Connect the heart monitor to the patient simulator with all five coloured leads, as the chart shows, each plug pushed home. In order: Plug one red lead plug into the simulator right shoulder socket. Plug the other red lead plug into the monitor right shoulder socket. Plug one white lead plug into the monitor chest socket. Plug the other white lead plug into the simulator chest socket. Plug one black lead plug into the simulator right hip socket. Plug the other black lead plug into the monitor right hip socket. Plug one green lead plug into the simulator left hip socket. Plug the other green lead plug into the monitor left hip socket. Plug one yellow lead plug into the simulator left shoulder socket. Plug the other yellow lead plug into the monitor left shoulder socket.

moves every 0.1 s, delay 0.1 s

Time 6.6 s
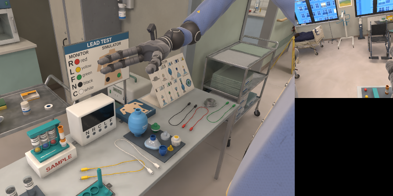C530 R485562411442509419422521559152t500408677i515590678m485590678e609490528

R500497498
hold
R501499499500500499500t500503500i500497500m500497500
R505506507500501494500t500512500i500489500m500489500e518513511
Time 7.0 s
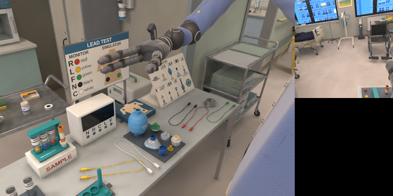C530 R485562411442509419422521559152t500408677i515590678m485590678e610490528

R511514517499502489500i500489500m500489500e534526520
R518520528498503483500t500510499i500490499m500490499e545526520
R522525535498504479500t500507499i500490499m500490499e551524518
R523528538499505477500t500507500i500489500m500489500e556533519
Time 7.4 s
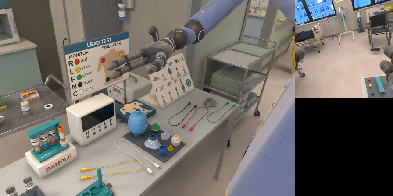C530 R489568418441516421428534560134t500421677i515578678m485578678e622497534

R523531539499507475500t500506500i500488500m500488500e557540517
R524532541499508474500t500507500i500488500m500488500e555537513
R524531541499509474500t500507500i500488500m500488500e546520505
R524531541499510475500t500508500i500489500m500489500e540512501
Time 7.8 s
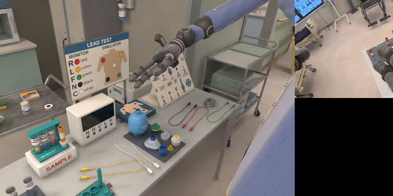C530 R500582436442533425451559564111t500429677i515563678m485563678e645513540

R524531541499511476500t500508500i500495500m500495500e538513500
R525532541499512476500t500509500i500496500m500496500
R525532541500513476500t500509500
R524531541500514477500t500501500i500496500m500496500e525510498
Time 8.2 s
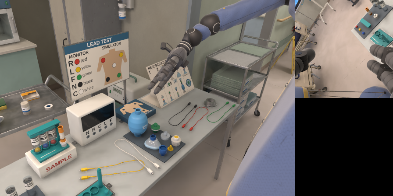C530 R513599457446552434492575566091t500441677i515554678m485554678e664519540

R523532541501515478500i500499500m500499500
R524532542501517478500t500503500
R524532541501518479500e517509498
R524532541501518480500t500502500i500499500m500499500e515513499
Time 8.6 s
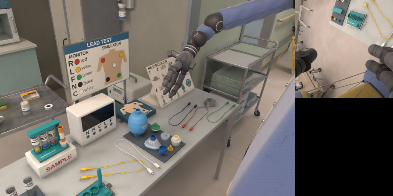C530 R523612474450566444526573563088t500442677i515552678m485552678e672522539

R524532542502518481500t500510499i500491499m500491499
R523532541503519482500t500501500i500501500m500501500
R523532541503521482500i500502500m500502500
R523532541503522483500t500497500e504500499
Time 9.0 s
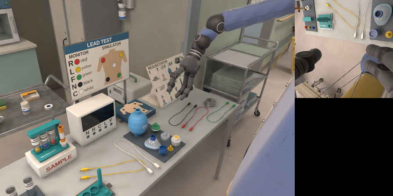C530 R535627492457579457561561550075t500450676i515548678m485548678e678527538

R523532541504522484500e503499500
R524533542504522485500e501502500
R524533542505523486500e502504501
R523532542506523488500e500505501
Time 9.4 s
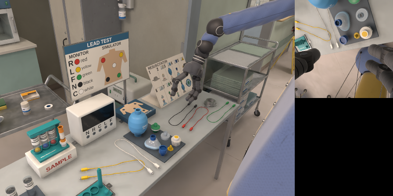C530 R546642511465589471587543526082t500447676i515551678m485551678e680528538

R523532541506524489500e497504501
R523533541506525490500
R523533541507525490500
R520532537508525491500
